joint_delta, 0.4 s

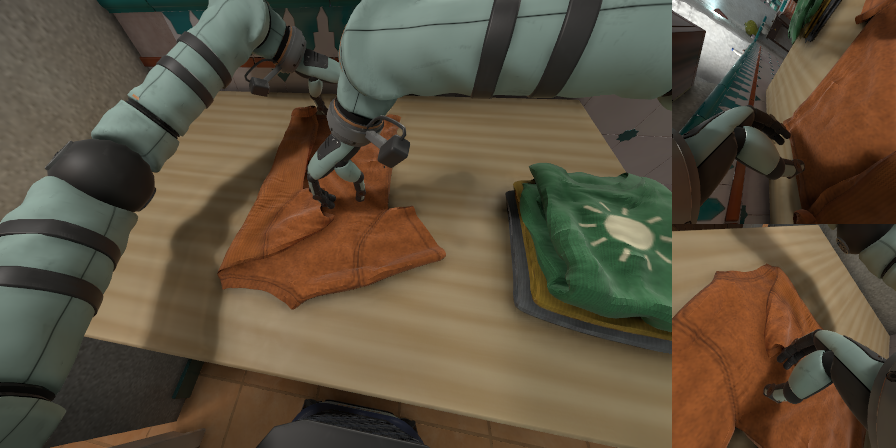R joints 129 37 -89 88 136 -74 1, 529 63 829, 2 -29 -96, -5 96 -29, 34, tips 12 16 105, 18 63 106, 3 63 106. L joints 99 45 -44 57 125 -83 -33, 742 107 849, 23 -12 -97, -14 98 -16, 34, tips 13 -16 105, 18 -63 105, 3 -63 105. Torso joints 63. Base. Head 10 33. Camera 289 17 1126, 53 14 -83, 16 -99 -7

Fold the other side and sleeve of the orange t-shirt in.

R468569549544526500430506t500497501i500503500m500503500 L536465464499454502551506t500503500i500498500m500497500 B500500500
